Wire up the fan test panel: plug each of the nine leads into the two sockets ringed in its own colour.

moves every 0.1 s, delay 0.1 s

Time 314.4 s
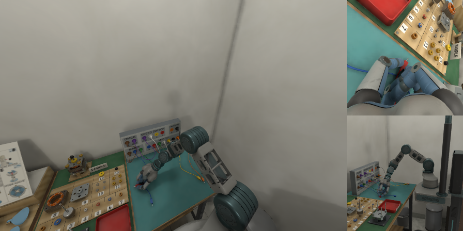C531 R448686349433571478468500595008t500483659i477500594m500510658r517500622e525585340

Rt500507495m500486491
Rt500508495
Rt500510495
hold
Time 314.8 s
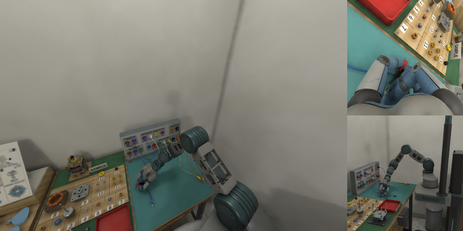C531 R448686349433571478468500595007t500482657i477500594m500508656r517500622e525585340

hold
R500497500e503502497
R501494500
R505488502500501500500
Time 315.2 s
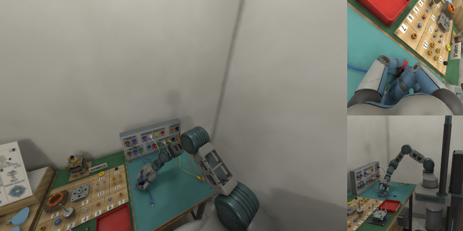C531 R448685349433571478468500595007t500483657i477500594m500508657r517500622e525585339

R509484504500502500500
R517480507500504500500
R524478509500507499500
R532477512500511499500
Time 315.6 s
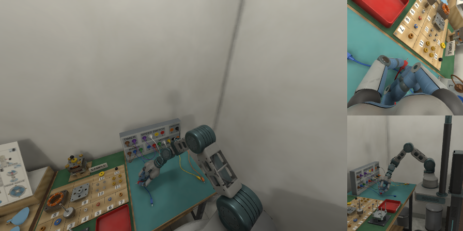C531 R453678351432571481473500596007t500483657i477500594m500508657r517500622e530581336

R536477513500514499500
R539476514500518499500
R539475515500520498500
R537475516500522498500
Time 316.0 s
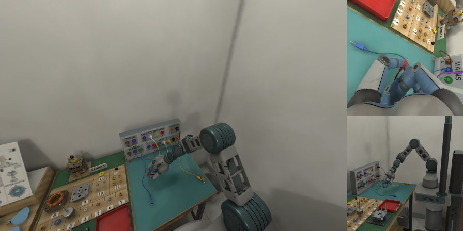C531 R468668357430572497495500600007t500483657i477500594m500508657r517500622e543572327

R535476518500524498500
R531476520500526499500
R529476521499528500500
R525476524500528500500
